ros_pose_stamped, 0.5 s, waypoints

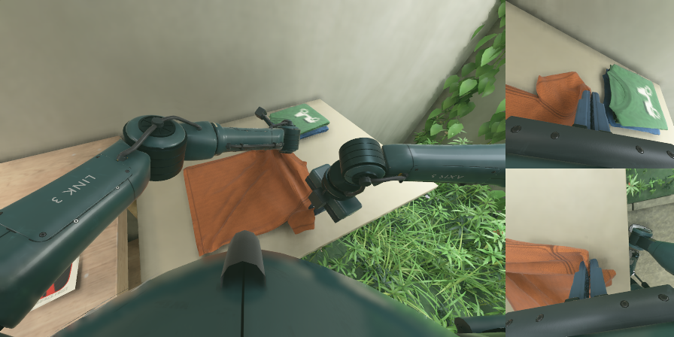R 352 -170 72, 15 8 -98, -90 -41 -17, 4. L 658 -80 80, 83 11 -54, 32 -89 32, 2. Base. Head -2 48. Camera 108 -3 503, 67 -2 -74, -4 -100 0
right_pose: {position: {x: 0.3516, y: -0.1696, z: 0.0722}, orientation: {x: -0.837, y: 0.540, z: -0.042, w: 0.076}}
right_gripper: {position: 0.0043}
left_pose: {position: {x: 0.6576, y: -0.0803, z: 0.0799}, orientation: {x: 0.849, y: 0.225, z: 0.474, w: 0.064}}
left_gripper: {position: 0.0024}
base: {forward: 0.0000, left: 0.0000, turn_left: 0.000}
head: {pan: -0.035, tilt: 0.839}

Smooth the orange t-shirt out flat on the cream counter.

right_pose: {position: {x: 0.3322, y: -0.1954, z: 0.0456}, orientation: {x: -0.835, y: 0.542, z: -0.048, w: 0.083}}
right_gripper: {position: 0.0020}
left_pose: {position: {x: 0.6406, y: -0.1047, z: 0.0460}, orientation: {x: 0.845, y: 0.234, z: 0.473, w: 0.083}}
left_gripper: {position: 0.0000}
head: {pan: -0.034, tilt: 0.837}
